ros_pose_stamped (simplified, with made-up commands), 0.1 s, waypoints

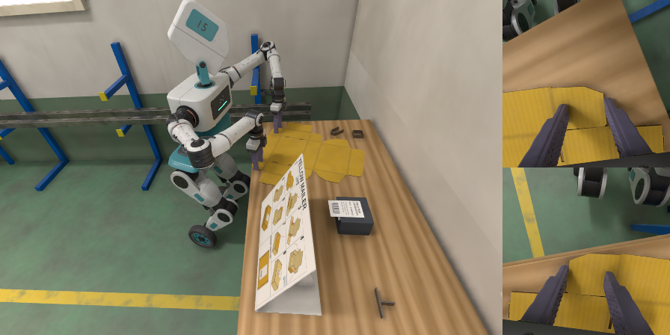R 375 -147 18, -1 5 -100, 3 100 5, 51. L 381 177 17, 0 -5 -100, 2 100 -5, 52. Base. Camera 722 -1038 820, -30 70 -65, 94 34 -7
right_pose: {position: {x: 0.3748, y: -0.1467, z: 0.0178}, orientation: {x: -0.014, y: -1.000, z: -0.025, w: 0.003}}
right_gripper: {position: 0.0510}
left_pose: {position: {x: 0.3813, y: 0.1768, z: 0.0169}, orientation: {x: -0.008, y: -1.000, z: 0.025, w: 0.002}}
left_gripper: {position: 0.0517}
base: {forward: 0.0000, left: 0.0000, turn_left: 0.000}

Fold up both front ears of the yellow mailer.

right_pose: {position: {x: 0.3753, y: -0.1344, z: 0.0489}, orientation: {x: -0.009, y: -0.999, z: -0.035, w: 0.003}}
right_gripper: {position: 0.0499}
left_pose: {position: {x: 0.3810, y: 0.1651, z: 0.0495}, orientation: {x: -0.005, y: -0.999, z: 0.034, w: -0.001}}
left_gripper: {position: 0.0506}
